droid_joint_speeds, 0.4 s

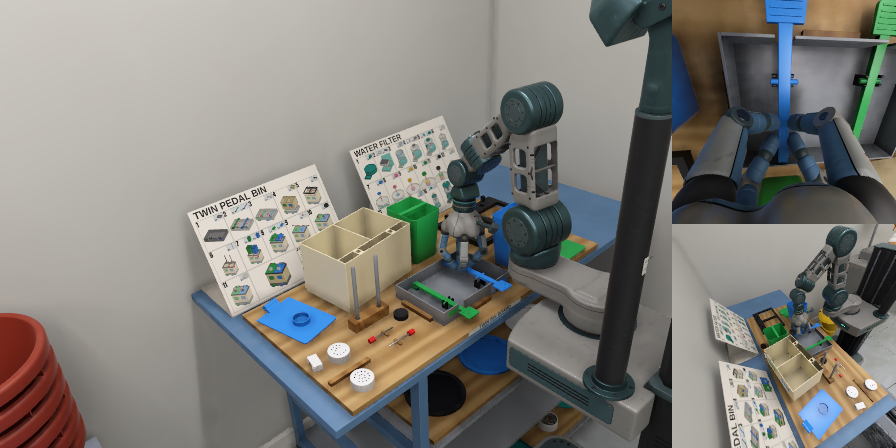R joints 0 11 0 143 -7 40 -53, 449 -7 60, -4 11 -99, 69 72 5, 18, tips 0 -19 156, 18 0 156, 0 18 157, -20 0 157. Torso joints 575. Base. Camera -431 1003 926, 72 -50 -48, -61 -79 -10

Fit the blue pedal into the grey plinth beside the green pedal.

[0.00, -0.01, 0.13, 0.03, 0.01, -0.15, -0.01, 0.98, 0.000, 0.000, 0.000, 0.000, 0.000, 0.000, 0.000, 0.000, 0.000, 0.000, 0.000, 0.000, 0.000, 0.000, 0.000, 0.000]
